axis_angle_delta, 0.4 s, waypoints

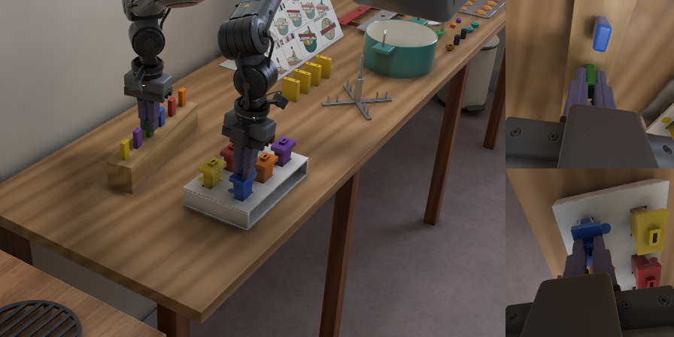R 262 152 114, 7 4 -100, 100 -6 6, 12. L 546 78 100, 0 0 -100, -99 -14 0, 11. Base. Camera -379 1350 969, 39 -75 -53, -88 -48 4

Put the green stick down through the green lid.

right position: 0.0 0.0 -1.0; rotation: -0.41 0.91 -0.01 4.3; gripper: 0.0
left position: 0.0 0.0 -0.1; rotation: -0.46 -0.87 -0.17 0.1; gripper: 0.1
base: 0.0 0.0 0.0
